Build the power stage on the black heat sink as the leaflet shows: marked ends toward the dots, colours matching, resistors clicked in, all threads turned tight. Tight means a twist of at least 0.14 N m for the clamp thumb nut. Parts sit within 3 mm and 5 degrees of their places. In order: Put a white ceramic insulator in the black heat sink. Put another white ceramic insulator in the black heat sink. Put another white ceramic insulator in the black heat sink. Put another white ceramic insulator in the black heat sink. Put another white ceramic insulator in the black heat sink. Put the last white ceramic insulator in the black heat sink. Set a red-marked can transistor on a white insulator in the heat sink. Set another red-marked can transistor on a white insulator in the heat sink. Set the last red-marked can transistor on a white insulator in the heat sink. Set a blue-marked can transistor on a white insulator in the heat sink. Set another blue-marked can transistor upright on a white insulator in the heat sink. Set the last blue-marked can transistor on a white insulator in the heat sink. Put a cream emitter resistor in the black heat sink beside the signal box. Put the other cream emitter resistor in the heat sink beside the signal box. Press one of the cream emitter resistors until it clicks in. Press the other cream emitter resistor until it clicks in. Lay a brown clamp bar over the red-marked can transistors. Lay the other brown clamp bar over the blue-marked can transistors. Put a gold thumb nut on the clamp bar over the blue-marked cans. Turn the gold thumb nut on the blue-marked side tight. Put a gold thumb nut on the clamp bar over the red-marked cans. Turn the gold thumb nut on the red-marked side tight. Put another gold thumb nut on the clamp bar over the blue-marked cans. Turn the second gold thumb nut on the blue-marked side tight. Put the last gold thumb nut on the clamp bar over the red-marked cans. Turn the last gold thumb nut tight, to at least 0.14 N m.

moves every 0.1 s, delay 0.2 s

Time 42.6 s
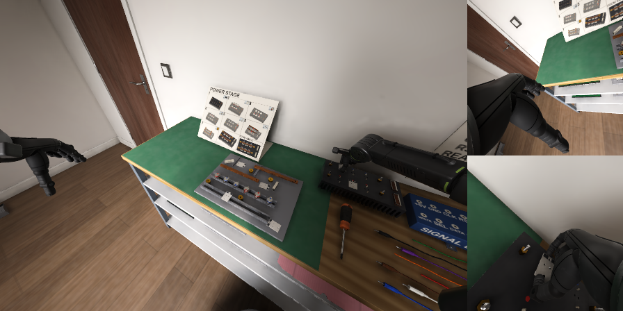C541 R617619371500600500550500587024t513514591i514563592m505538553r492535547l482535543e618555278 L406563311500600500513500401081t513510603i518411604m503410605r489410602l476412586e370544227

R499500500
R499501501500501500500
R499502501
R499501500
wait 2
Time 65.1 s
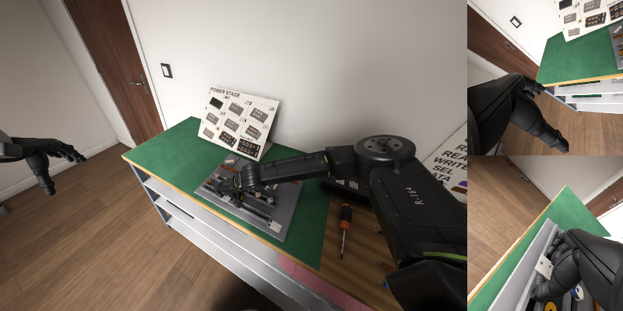C541 R492629338500600500415500553023t513515591i513564591m505536562r492534555l482533550e580556312 L406563311500600500513500401081t513510603i518411604m503410605r489410602l476412586e371544227

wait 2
Rt501500500
hold
Ri500501501
Rt500504500i500497501
Rt500505500i500495501
hold
Ri500495500
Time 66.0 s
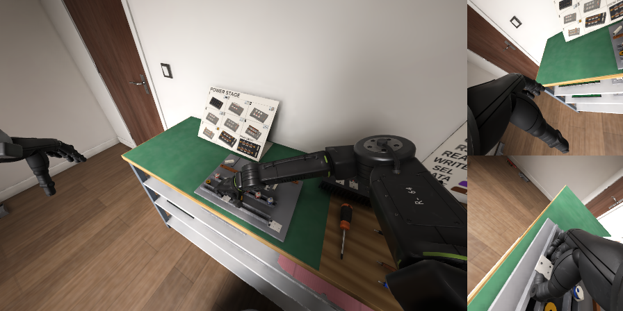C541 R492629338500600500415500553020t514517591i514562591m505536562r492534555l482533550e580556312 L406563311500600500513500401081t513510603i518411604m503410605r489410602l476412586e371544227

Rt501502500i501495500
Ri501495500
Ri500498501
Rt500501499i500498499
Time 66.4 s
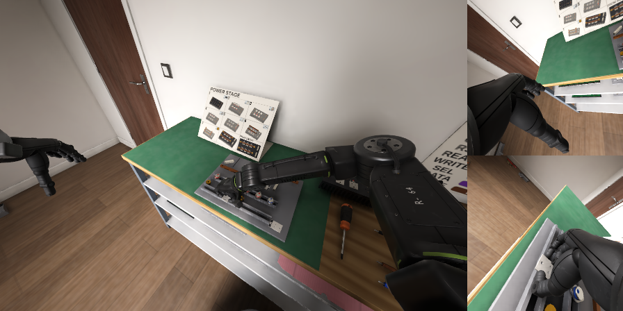C541 R492629338500600500415500553015t514519591i515557591m505536562r492534555l482533550e580556312 L406563311500600500513500401081t513510603i518411604m503410605r489410602l476412586e371544227

Rt500503499i500497499m500500498r500500498l500500498
Rm500500497
Rt500505499i501495499r500500497
Rt500506498i501494498m500500497l501500498
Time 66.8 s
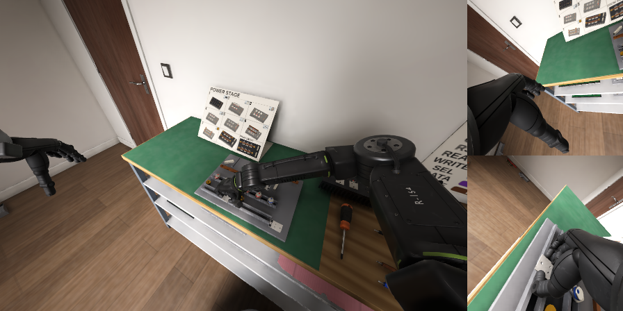C541 R492629338500600500415500553015t514520591i514557591m505536560r492534554l482533549e580556312 L406563311500600500513500401081t513510603i518411604m503410605r489410602l476412586e371544227

Ri501493498m500500497r500500498
hold
Rm500500497r500500498l500500498
hold
hold
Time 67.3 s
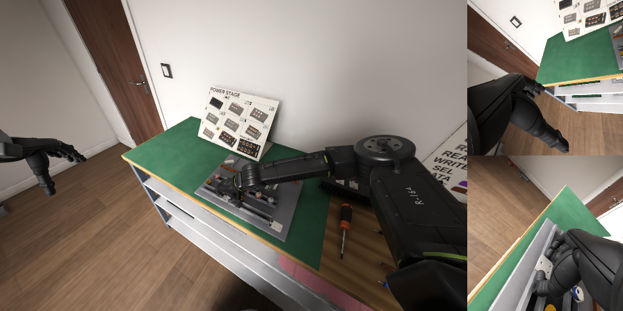C541 R492629338500600500415500553014t514520591i514557591m505536556r492533551l482533546e580556312 L406563311500600500513500401081t513510603i518411604m503410605r489410602l476412586e371544227

Rm500501498r500500498l500500498
hold
hold
hold
Rm500501499r500501499l500501499
hold
hold
hold
Rr499501499l500501500
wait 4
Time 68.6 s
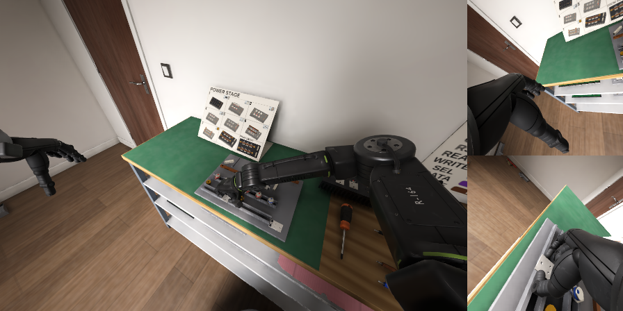C541 R492629338500600500415500553015t514520591i514557591m505538553r491535547l482535543e580556312 L406563311500600500513500401081t513510603i518411604m503410605r489410602l476412586e371544227

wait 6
R501497499
R501491499
R501482499
R501473499
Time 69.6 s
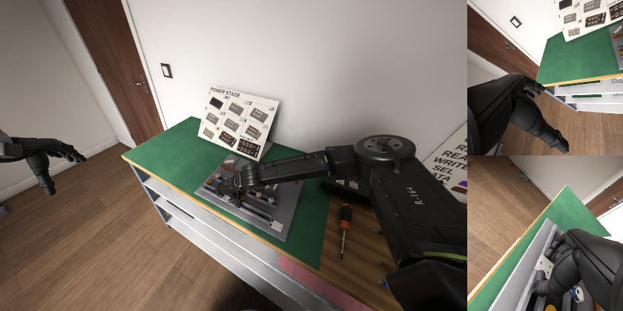C541 R492628337500600500415500553015t514520591i514557592m505538553r491535547l482535543e580555312 L406563311500600500513500401081t513510603i518411604m503410605r489410602l476412586e371544227

R501463498e503474498
R501456499
R501457499
R501464499
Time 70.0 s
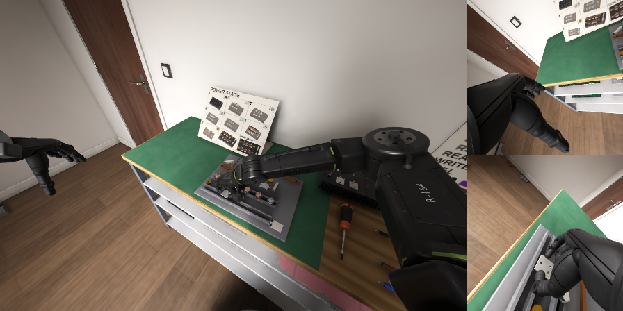C541 R492618337500600500415500553015t514520591i514557592m505538553r491535547l482535543e582548311 L406563311500600500513500401081t513510603i518411604m503410605r489410602l476412586e371544227

R501477499
hold
R501496499
hold
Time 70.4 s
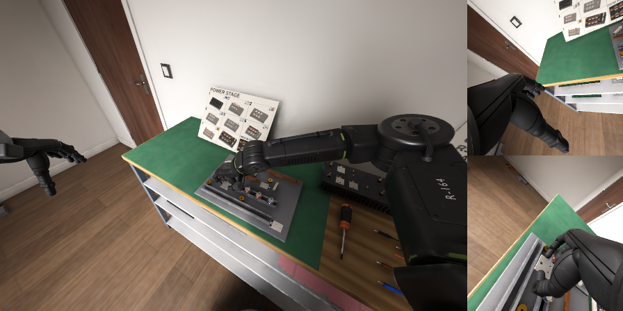C541 R492609338500600500415500553015t514520591i514557592m505538553r491535547l482535543e583543310 L406564311500600500513500401081t513510603i518411604m503410605r489410602l476412586e371544227

hold
hold
B498498502
B492492507
B483484513
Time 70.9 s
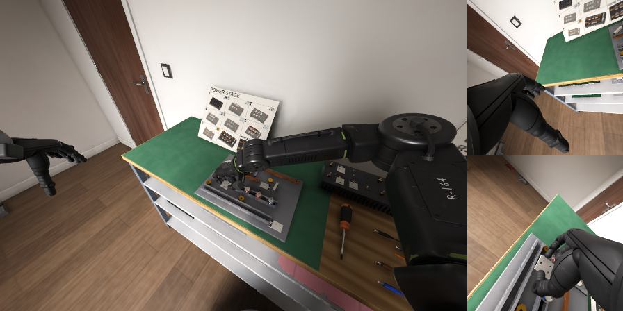C541 R492608337500600500415500553015t514520591i514557592m505538553r491535547l482535543e583543310 L406564311500600500513500401081t513510603i518411604m503410605r489410602l476412586e371544226

B475475520
B468467526
B462461531
B459457534
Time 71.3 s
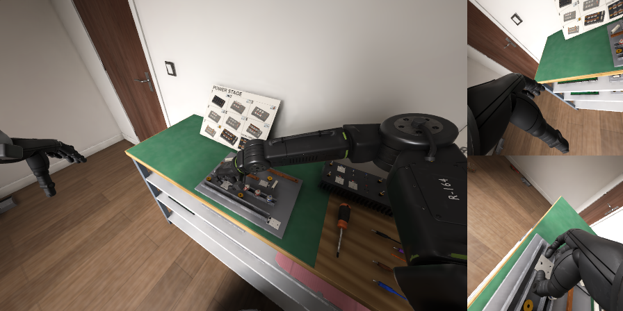C541 R493608337500600500415500553015t514520591i514557592m505538553r491535547l482535543e586542308 L407564310500600499513499401081t513510603i518411604m503410605r489410602l476412586e374544223

B457455537
B456455537
B457456536
B461459533
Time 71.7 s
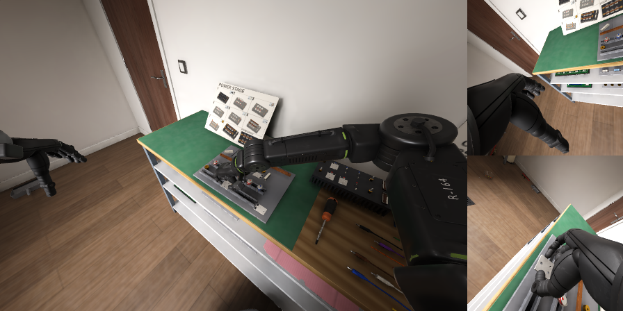C541 R493608337500600500415500553015t514520591i514557592m505538553r491535547l482535543e584543309 L406564311500600500513500401081t513510603i518411604m503410605r489410602l476412586e373544223

B466464529
B471471524
R499501501 B478479518
B487487511
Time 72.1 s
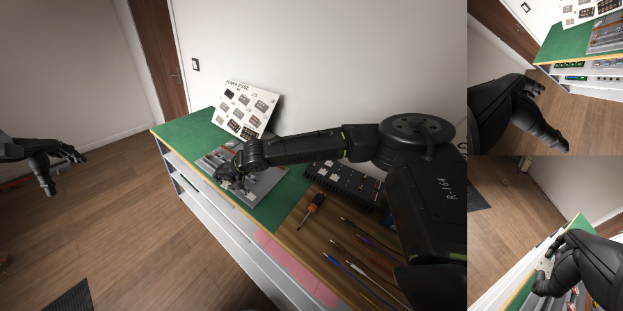C540 R492608338500600500415500553015t514520591i514557592m505538553r491535547l482535543e582543310 L406563311500600500513500401081t513510603i518411604m503410605r489410602l476412586e371544225

hold
hold
hold
hold
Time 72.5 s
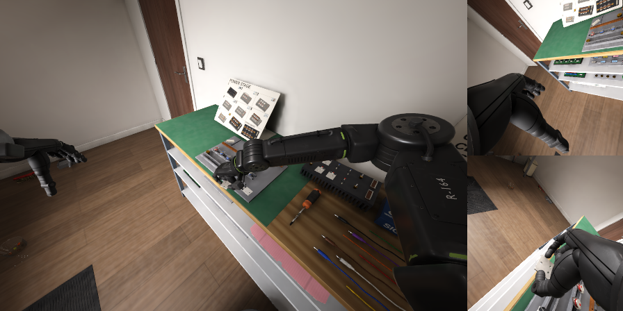C540 R492608338500600500415500553015t514520591i514557592m505538553r491535547l482535543e582543311 L406563311500600500513500401081t513510603i518411604m503410605r489410602l476412586e370544228

hold
hold
hold
hold
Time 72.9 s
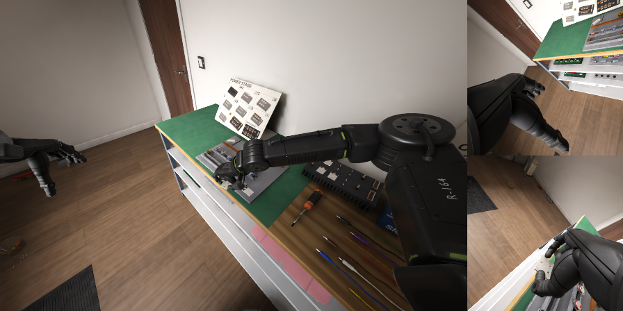C541 R492608337500600500415500553015t514520591i514557592m505538553r491535547l482535543e583543310 L406564311500600500513500401081t513510603i518411604m503410605r489410602l476412586e371544227

R502500500
R512499500
R525499501500501500500
R541499503500502500500
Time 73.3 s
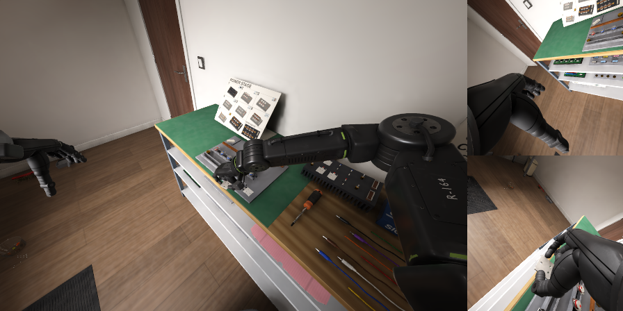C541 R493609337500600500415500553015t514520591i514557592m505538553r491535547l482535543e584543309 L406564311500600499513499401081t513510603i518411604m503410605r489410602l476412586e371544227

R553499505500503500500
R561499506500504500500e545501470
R566500506500504500500e546502465
R568500506500504500500e544504462
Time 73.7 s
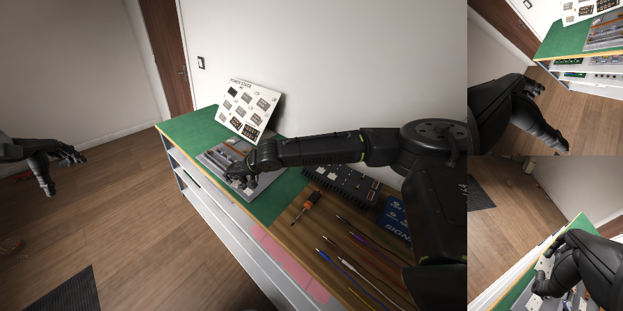C541 R506608339500600500416500555015t514520591i514557592m505538553r491535547l482535543e596543302 L406564311500600500513500401081t513510603i518411604m503410605r489410602l476412586e371544227

R568500506500503500500t499506498i502492497r500501500e541506460
R568500506500503500500
R569500507500503499500
R569499507500504499500
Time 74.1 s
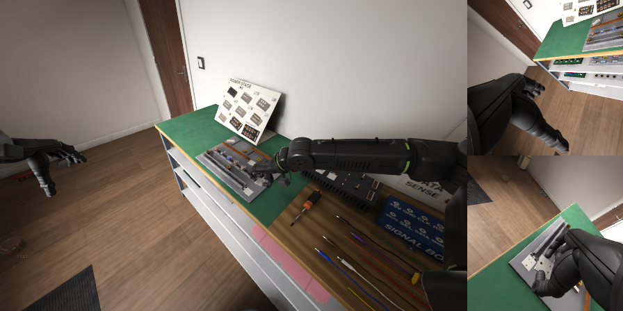C541 R529609341499600500419499558015t514520591i515557592m505538553r491535547l482535543e611545288 L406564311500600500513500401081t513510603i518411604m503410605r489410602l476412586e371544227

R569499507499504499500
R568500506499504500500
R568500506500504500500
R568500506
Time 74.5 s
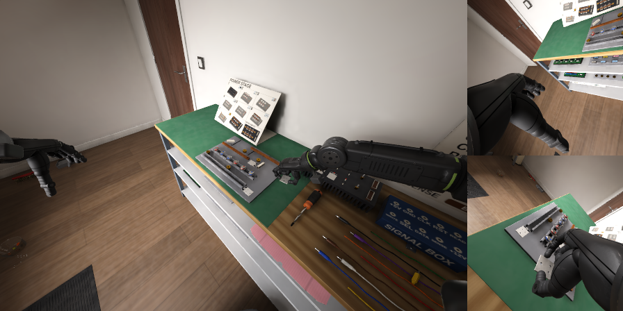C541 R552608344500600500421500562015t513520591i515557592m505538553r491536547l482535543e620549275 L406564311500600500513500401081t513510603i518411604m503410605r489410602l476412586e370544227

R568499506500503499500
R568499507500504499500
R568499507500504499500
R568500507500504499500
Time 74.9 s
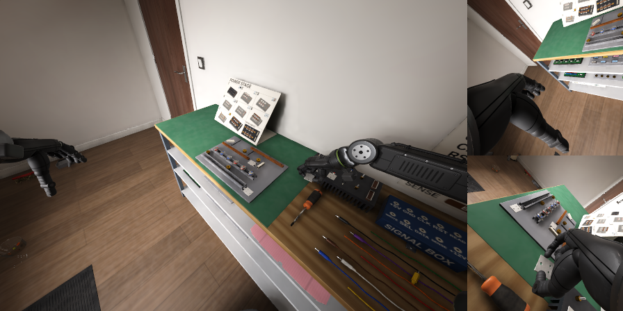C541 R575609347499600500424500565015t513520591i515557592m505538553r491536547l482535543e624552266 L406564311500600500513500401081t513510603i518411604m503410605r489410602l476412586e370544227

R567501506500503499500
R561510506500503499500
R552519505500503500500t501506498
R535523503
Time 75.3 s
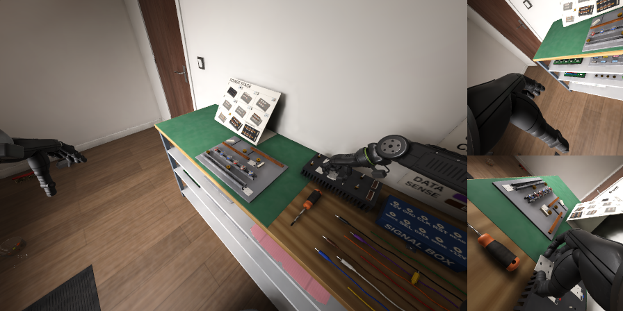C541 R598609349500600500427500568015t513520591i515557592m505538553r491536547l482535543e625553263 L406564311500600500513500401081t513510603i518411604m503410605r489410602l476412586e370544227

R518523501
R507517500
R502512499e499499504
R500506499e500498502
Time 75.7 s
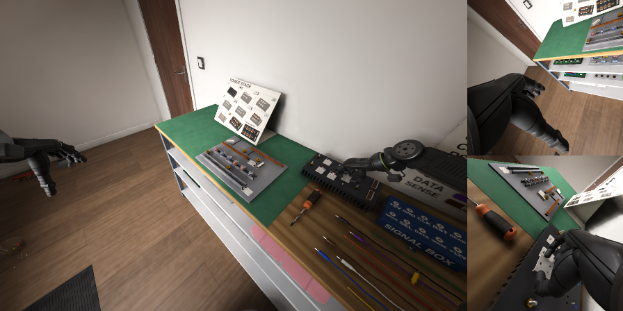C541 R609617350499600500428500570015t513520592i515556592m505538553r491536547l482535543e624555265 L406564311500600500513500401081t513510603i518411604m503410605r489410602l476412586e370544227

R500503499e500498502
Re500500500
hold
hold
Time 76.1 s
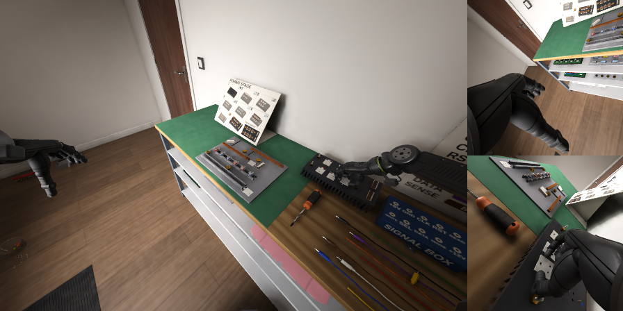C541 R609619350500600500428500570015t514520592i515556592m505538553r491536547l482535543e624554265 L406564311500600500513500401081t513510603i518411604m503410605r489410602l476412586e370544227

Rt502506497
hold
hold
hold
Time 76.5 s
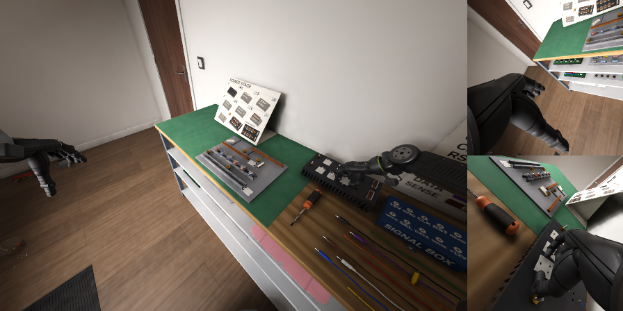C541 R609619350500600500428500570015t514520592i515556592m505538553r491536547l482535543e624554265 L406564311500600500513500401081t513510603i518411604m503410605r489410602l476412586e370544227

hold
R498499499
hold
hold
hold
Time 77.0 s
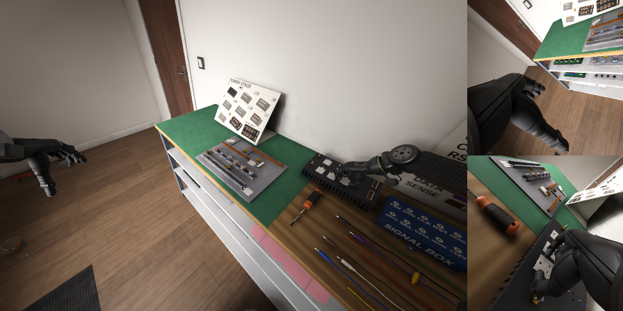C541 R609619350500600500428500570015t515520591i515556592m505538553r491536547l482535543e624554265 L406564311500600500513500401081t513510603i518411604m503410605r489410602l476412586e370544227

R501501500
R502502501501500499500
R502502501
R501501501
R500500500500499500500
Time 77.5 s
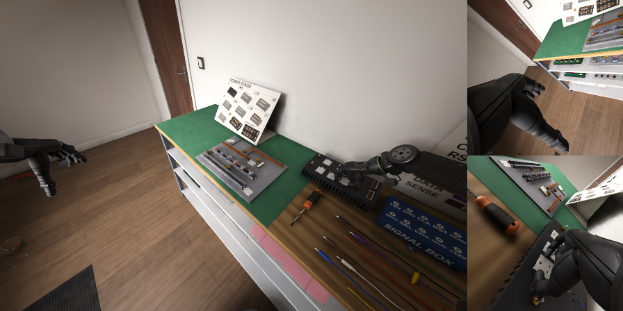C541 R609620351500600500428500570015t515520591i515556592m505538553r491536547l482535543e624554266 L406564311500600500513500401081t513510603i518411604m503410605r489410602l476412586e370544227

hold
hold
R500499499
hold
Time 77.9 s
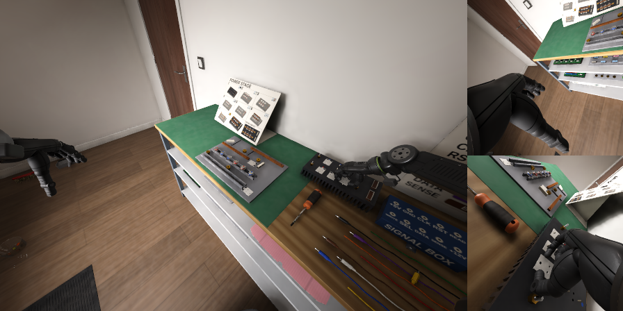C541 R610620351500600500428500569015t515520591i515556592m505538553r491536547l482535543e624554266 L406564311500600500513500401081t513510603i518411604m503410605r489410602l476412586e370544227

hold
R500501499
R500502499
R500504499
R500505499
R500505499
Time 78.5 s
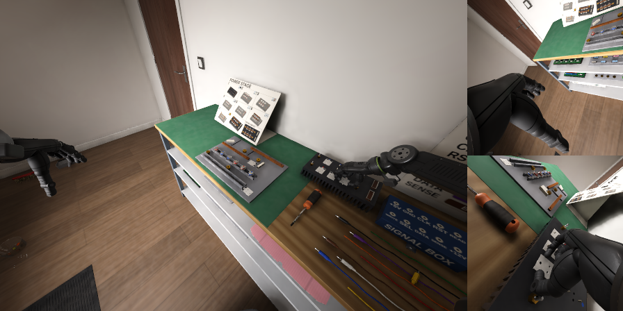C541 R610620351500600500428500569015t515520591i515556592m505538553r491536547l482535543e623554267 L406564311500600500513500401081t513510603i518411604m503410605r489410602l476412586e370544227

R500503499
R500502499
hold
Rt498506498i500493497
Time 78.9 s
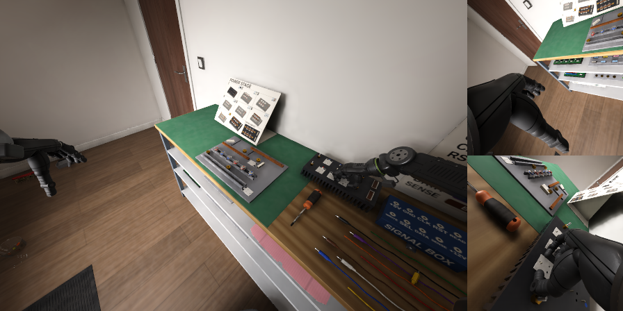C540 R610622351500600500428500569015t516520591i515556592m505538553r491536547l482535543e623555267 L406564311500600500513500401081t513510603i518411604m503410605r489410602l476412586e370544227

hold
hold
Rt500503499i501496499
Rt501500500i501500500
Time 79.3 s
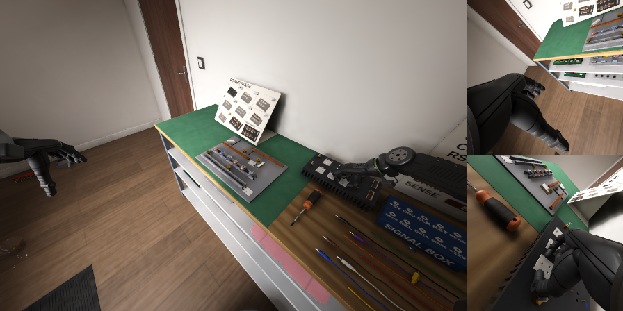C540 R610622351501600500428500569015t515520592i514556592m505538553r491536547l482535543e623555267 L406564311500600500513500401081t513510603i518411604m503410605r489410602l476412586e371544227

Rt500499500i500501500
Rt500498500i500502500
Rt500497500i500503500
Rt499496500i500504500
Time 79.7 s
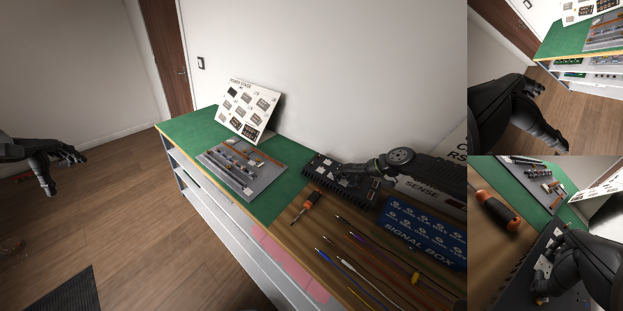C541 R610622351500600500428500569016t516519591i515557592m505538553r491536547l482535543e623555267 L406564311500600500513500401081t513510603i518411604m503410605r489410602l476412586e370544227

Rt498493500i499508500m500499504r500500501l500499502
Rt497493500i498508500m500500505r500498505l500498503
Rt496494499i498507500m500500505r500499504l501498505
Rt496495499m500500505l500500503
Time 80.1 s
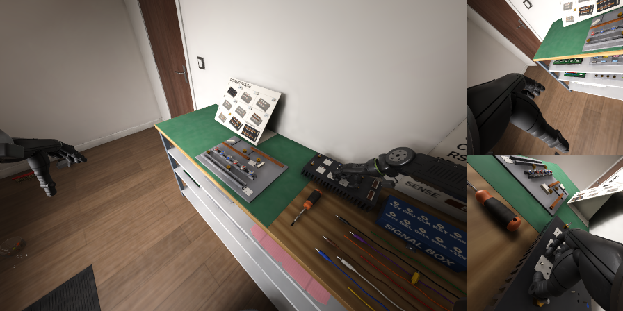C540 R610622351500600500428500569024t516515591i514564591m505538556r492535549l482534545e623555267 L406564311500600500513500401081t513510603i518411604m503410605r489410602l476412586e371544227

Rt497499499i500502500m500499505r500499505l501500504
Rt499504499i501495499r500499503
R500497500t500512498i502489497m500499499r500500501l501500500
R500493500t501517496i503483494r500500497l500500498
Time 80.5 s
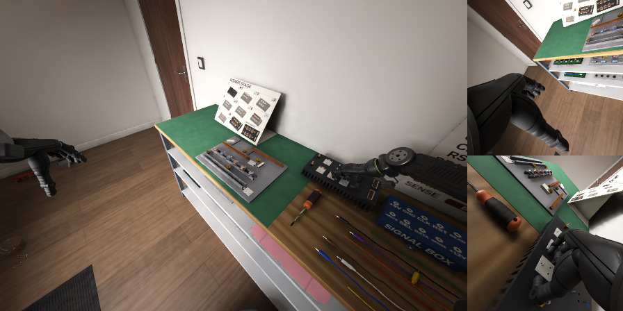C540 R610622351501600500428500569026t514513590i513565591m505537562r492534554l482533549e623555267 L406564311500600500513500401081t513510603i518411604m503410605r489410602l476412586e370544227

R500486499t500498500i499503501m500500501r500500501l500500501
R500477498t499493502l500500501
R493471498500497500500r500500502
R481468498500492500500r500500501l500500501
